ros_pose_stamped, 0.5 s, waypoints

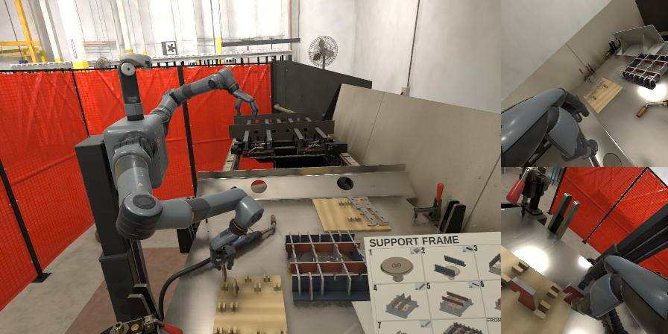R 323 -332 83, 1 0 -100, -98 19 -1, 8, tips 22 28 125, 25 62 125, 6 44 74, -13 40 66. L 515 241 485, 0 -1 -100, -92 39 0, 45, tips 17 -16 123, 26 -78 125, 6 -77 125, -15 -78 121. Base. Camera 315 -1128 714, 14 93 -34, 98 -17 -5
right_pose: {position: {x: 0.3228, y: -0.3315, z: 0.0826}, orientation: {x: -0.637, y: 0.770, z: -0.005, w: 0.006}}
right_gripper: {position: 0.0079}
right_thumb: {thumb_x: 0.0224, thumb_y: 0.0283, thumb_z: 0.1245}
right_index: {index_x: 0.0248, index_y: 0.0615, index_z: 0.1250}
right_middle: {middle_x: 0.0056, middle_y: 0.0438, middle_z: 0.0742}
right_ring: {ring_x: -0.0131, ring_y: 0.0403, ring_z: 0.0664}
left_pose: {position: {x: 0.5148, y: 0.2405, z: 0.4851}, orientation: {x: 0.554, y: -0.832, z: 0.003, w: 0.002}}
left_gripper: {position: 0.0449}
left_thumb: {thumb_x: 0.0172, thumb_y: -0.0162, thumb_z: 0.1232}
left_index: {index_x: 0.0264, index_y: -0.0778, index_z: 0.1246}
left_middle: {middle_x: 0.0056, middle_y: -0.0773, middle_z: 0.1248}
left_ring: {ring_x: -0.0154, ring_y: -0.0781, ring_z: 0.1206}
base: {forward: 0.0000, left: 0.0000, turn_left: 0.000}

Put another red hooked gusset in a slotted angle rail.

right_pose: {position: {x: 0.3230, y: -0.3315, z: 0.0829}, orientation: {x: -0.638, y: 0.770, z: -0.005, w: 0.006}}
right_gripper: {position: 0.0004}
right_thumb: {thumb_x: 0.0235, thumb_y: 0.0451, thumb_z: 0.1202}
right_index: {index_x: 0.0245, index_y: 0.0528, index_z: 0.1215}
right_middle: {middle_x: 0.0056, middle_y: 0.0440, middle_z: 0.0746}
right_ring: {ring_x: -0.0133, ring_y: 0.0403, ring_z: 0.0665}
left_pose: {position: {x: 0.5149, y: 0.2406, z: 0.4851}, orientation: {x: 0.554, y: -0.832, z: 0.003, w: 0.002}}
left_thumb: {thumb_x: 0.0171, thumb_y: -0.0163, thumb_z: 0.1232}
left_index: {index_x: 0.0266, index_y: -0.0785, index_z: 0.1246}
left_middle: {middle_x: 0.0056, middle_y: -0.0775, middle_z: 0.1248}
left_ring: {ring_x: -0.0154, ring_y: -0.0781, ring_z: 0.1204}
